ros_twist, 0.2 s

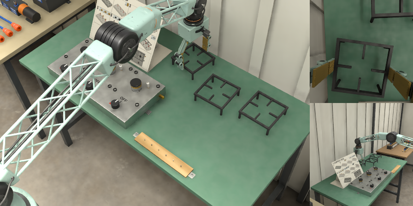R 1125 58 42, 1 0 -100, -99 13 -1, 151. Camera 22 -810 1435, 43 46 -78, 67 -74 -6

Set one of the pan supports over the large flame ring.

twist: {linear: {x: -0.036, y: -0.001, z: 0.121}, angular: {x: 0.00, y: 0.00, z: 0.00}}
gripper: {position: 0.141}
